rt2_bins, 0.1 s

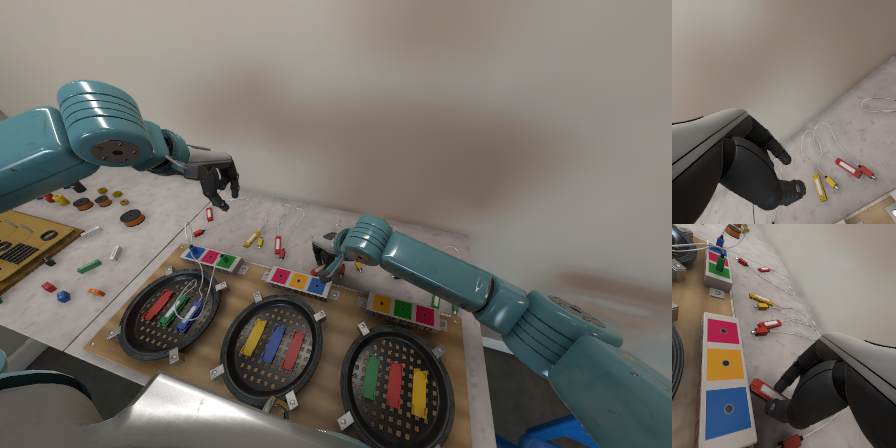R 446 139 27, -10 9 -99, 68 74 0, 4, tips 15 33 124, 16 59 125, 6 44 69. L 438 330 214, 0 0 -100, -100 -9 0, 13, tips 15 -27 124, 15 -67 126, 7 -43 74. Base. Head 16 48. Camera 162 22 523, 64 18 -74, 27 -96 0

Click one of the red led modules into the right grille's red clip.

0 119 119 138 128 129 139 255 128 126 128 127 130 129 128 128 127 128 128 128 128 128 128 220 128 128 128 128 128 128 128 128 128 128 128 128 128 128
